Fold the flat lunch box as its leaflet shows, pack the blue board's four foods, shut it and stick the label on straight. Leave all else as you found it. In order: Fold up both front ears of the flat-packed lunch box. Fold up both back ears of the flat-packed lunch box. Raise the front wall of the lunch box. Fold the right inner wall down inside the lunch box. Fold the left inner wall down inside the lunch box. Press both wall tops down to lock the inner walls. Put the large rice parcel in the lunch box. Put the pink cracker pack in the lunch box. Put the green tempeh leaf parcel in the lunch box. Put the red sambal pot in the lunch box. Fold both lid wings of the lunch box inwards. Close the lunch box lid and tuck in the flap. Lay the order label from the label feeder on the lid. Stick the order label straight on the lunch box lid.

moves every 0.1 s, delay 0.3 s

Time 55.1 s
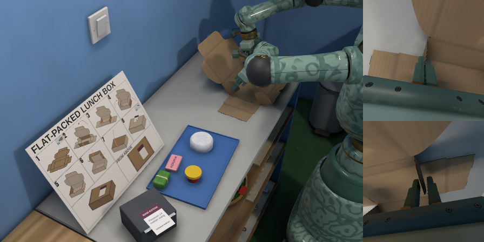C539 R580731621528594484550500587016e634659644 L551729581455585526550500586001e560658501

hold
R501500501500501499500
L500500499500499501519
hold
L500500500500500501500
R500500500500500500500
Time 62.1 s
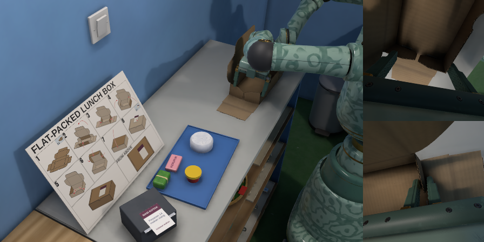C539 R585739618463591521550500587016e649660658 L566727575491599505590510458105e560648505

R514461508493500492497
R520474521489499492500
R526487532485499492497
R528496538485499492500
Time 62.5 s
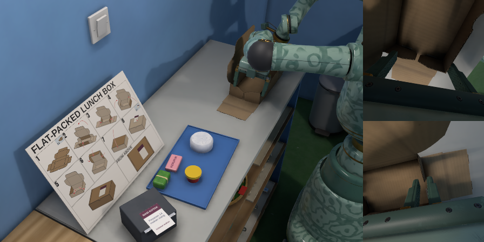C539 R588723617470594517551500586016e650650661 L566727575491599505590510458105e560648506

R527504540487499492497 L500509498502500494500
R525512541490499492500 L499509496508500490500
R521515537493499493495 L498509494512501488500
R517513528495499495500 L498509492514500487500e499516463
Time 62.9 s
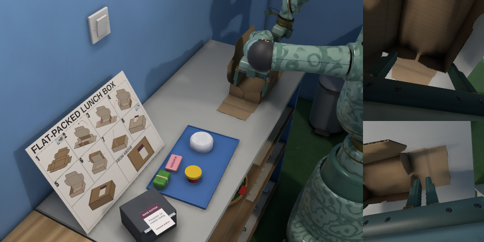C539 R598716629481598499550510586010e667647671 L566727575491599505590510458105e560648505

R510508518497500497500 L498509493510500488500e501514471
R504504508499500498500 L499509495504500492500
hold
hold
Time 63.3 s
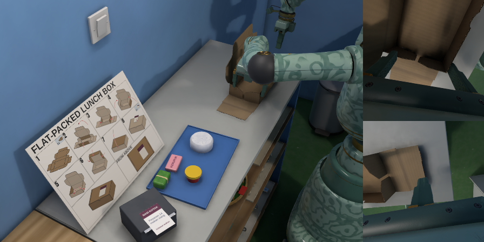C539 R607721644490599487550516585000e680650675 L565727574501597523591509459105e559652492

R499501501 L501509498497499496500
hold
hold
hold
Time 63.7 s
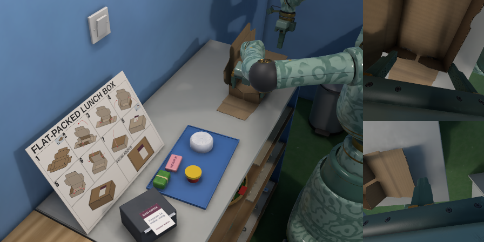C539 R609722646492599487550516585000e681651675 L565727573505596529591508459106e560654488

hold
R497501500
hold
hold
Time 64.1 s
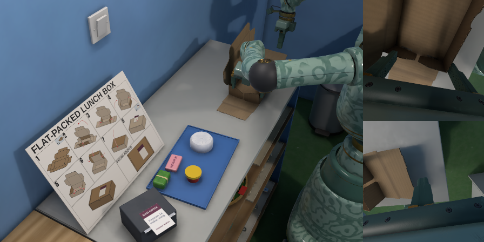C539 R609722646492599487550516585000e681651675 L565727573505596529591508459106e560654488

R499500501
hold
R499503500499500500500 L502509499
R498518497495500503500 L503509498
R497534494490500506500 L504509498
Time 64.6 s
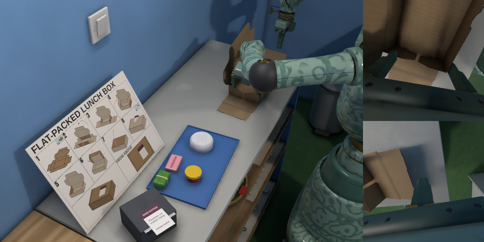C539 R608722646492599487550516585000e680651675 L565727573505596529591508459106e560654488

R494542489487500507500
R490538484487500508500
R488525482492501506500
R489512484497501503500
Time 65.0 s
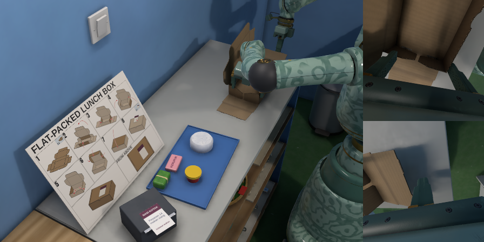C539 R607732644487596477549526583000e681655675 L565727573504596529591508460106e560654488

R490504484e488501497 L505509499492500499500
R489503483 L506509501487500502500
R488503482 L506509503482500505503
R487501481 L506509503481500506500
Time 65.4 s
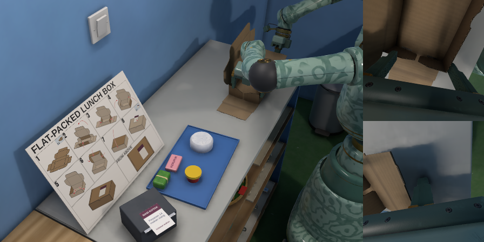C539 R604740638481593468548537580000e680663673 L565727573504596528591508459105e560654488

R490495485 L503509501486500504500
R492487490
R494481491 L501508498
R493483489
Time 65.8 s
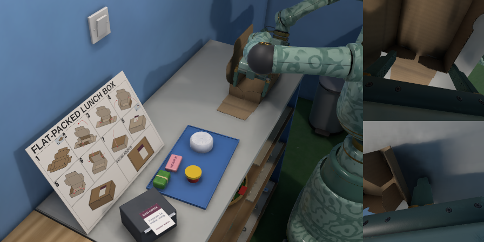C539 R599740631481593468547537580000e675663672 L567727575492599507590510459109e560649502

R492486488
R491488487
R490490485
R491494486499500500500
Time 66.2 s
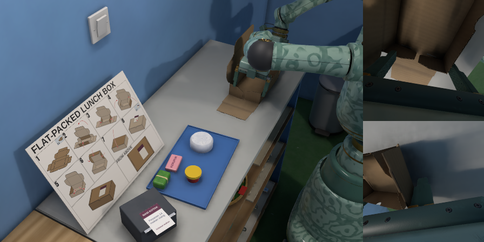C539 R597733626481593468547537580000e672661671 L566727575491599505590511459109e560647505

R500501501495500502500
R508508517491500505500 L502508499498501496497
R510513526487500508500
R505511527485500510520 L502508499498500496496
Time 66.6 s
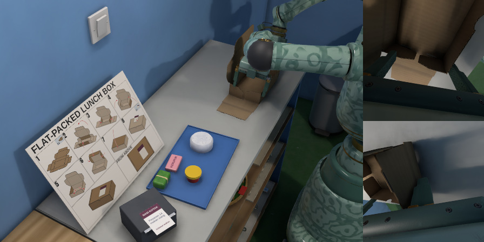C539 R594730621480592466547540579000e669660670 L566727575491599505590511459108e560647506

R495495529483500511500 L501508499
R487479530482500511500
R488481521488500508500 L500508498
hold
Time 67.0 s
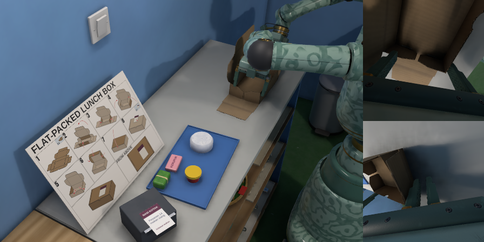C539 R596732633469579447541561568020e682667672 L566727575491599505590510459104e560647506

R498499500
hold
hold
hold
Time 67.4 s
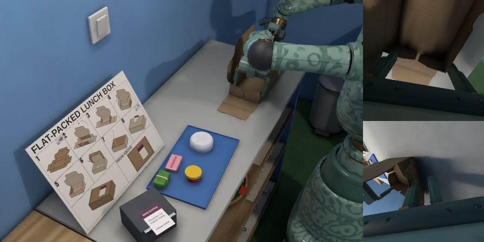C539 R593727638464571439536571561020e683668672 L566727575491599505590510458104e560647506

R491499489495502505525
R483498477492506510535
R482499473495509512500
R484500476501512511500e506503500
R486502479505513509497
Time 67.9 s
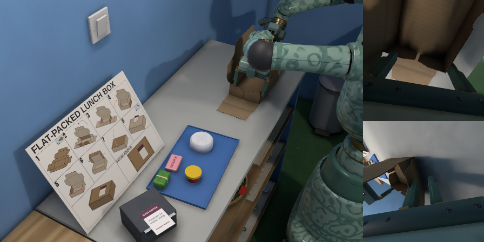C539 R592727636461568438535573559022e683669672 L566727575491599505590510458104e560647506

R488502481508513507492
R491501484509511505500
R494500486509509504500e495498500
R495500489508508504500 L501508499
